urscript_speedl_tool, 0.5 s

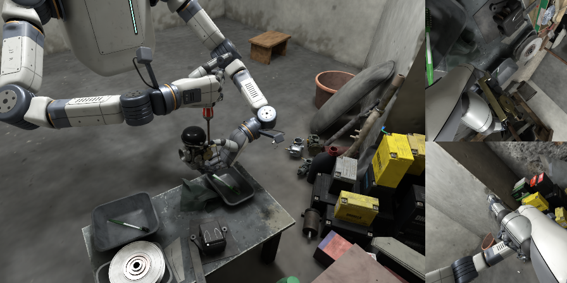R -4 296 627, 28 6 96, 96 0 -28, 0, tips 67 94 80, 22 42 71, 5 41 71, -11 37 69, -29 46 74. L -33 514 550, -89 -26 -37, 16 -95 28, 50, tips 12 -13 124, 23 -70 125, 5 -87 125, -17 -85 121, -26 -74 109. Camera 916, -1 64 77, 100 2 0

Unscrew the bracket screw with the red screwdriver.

speedl(in_tool([0.021, -0.049, -0.013, 0.66, 0.00, -0.04]), a=5) # right
rq_move(255) # right
set_thumb([0.000, 0.000, 0.000]) # right
set_index([0.000, 0.000, 0.000]) # right
set_middle([0.000, 0.000, 0.000]) # right
set_ring([0.000, 0.000, 0.000]) # right
set_little([0.000, 0.000, 0.000]) # right
speedl(in_tool([-0.007, 0.003, 0.000, -0.07, -0.30, -0.08]), a=5) # left
rq_move(161) # left
set_thumb([0.000, 0.000, 0.000]) # left
set_index([0.000, 0.000, 0.000]) # left
set_middle([0.000, 0.000, 0.000]) # left
set_ring([0.000, 0.000, 0.000]) # left
set_little([0.000, 0.000, 0.000]) # left
